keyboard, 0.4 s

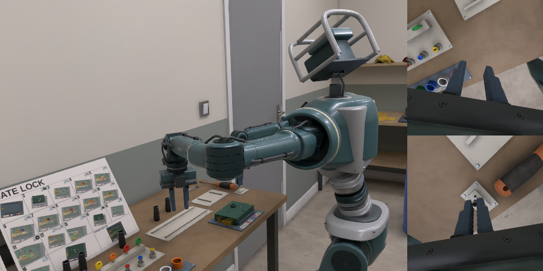R 134 546 1512, -2 100 0, -42 -1 91, 8. L -101 448 1045, 0 100 1, 97 0 26, 30. Base. Camera 595, -1 21 98, 100 5 0

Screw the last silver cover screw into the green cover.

R> a11 r31 s39 q25 x3
